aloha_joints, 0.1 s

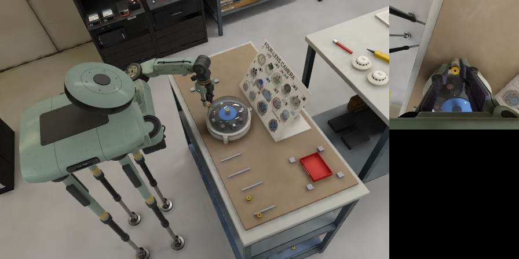R joints -89 106 64 121 -119 -103 23, 551 143 102, -2 -1 -100, 88 47 -2, 25. Torso joints 598. Base. Camera 304 -905 1312, 9 60 -80, 94 -32 -14
[-1.547, 1.850, 1.113, 2.109, -2.077, -1.801, 0.396, 0.21, 0.598, 0.000, 0.000, 0.000]

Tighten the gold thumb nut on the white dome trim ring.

[-1.579, 1.848, 1.081, 2.137, -2.090, -1.813, 0.726, 0.17, 0.597, 0.000, 0.000, 0.000]
